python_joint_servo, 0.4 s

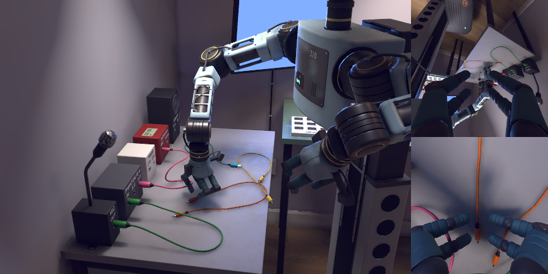R joints 70 34 -108 100 67 -66 -43, 396 -109 13, 0 0 -100, -46 89 0, 25, tips 19 -20 109, 19 21 109, -19 21 109, -19 -21 109. L joints 66 132 -76 137 -39 69 2, 248 313 294, 11 -66 -74, 99 17 0, 31, tips 19 24 131, 19 -23 131, -19 -23 131, -19 24 131. Torso joints 749. Base. Camera 556 1006 717, -14 -90 -41, -99 17 -2
right.servo_j([1.229, 0.586, -1.882, 1.749, 1.168, -1.152, -0.754])
right.gripper.move(0.025)
right.move_thumb(0.019, -0.020, 0.109)
right.move_index(0.019, 0.021, 0.109)
right.move_middle(-0.019, 0.021, 0.109)
right.move_ring(-0.019, -0.021, 0.109)
left.servo_j([1.157, 2.300, -1.328, 2.383, -0.674, 1.210, 0.027])
left.gripper.move(0.031)
left.move_thumb(0.019, 0.024, 0.131)
left.move_index(0.019, -0.023, 0.131)
left.move_middle(-0.019, -0.023, 0.131)
left.move_ring(-0.019, 0.024, 0.131)
torso.move(0.749)
base.move(0.000, 0.000, 0.000)

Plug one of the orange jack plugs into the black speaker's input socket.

right.servo_j([1.188, 0.563, -1.890, 1.675, 1.154, -1.106, -0.795])
left.move_thumb(0.019, 0.023, 0.131)
left.move_index(0.019, -0.024, 0.131)
left.move_middle(-0.019, -0.024, 0.131)
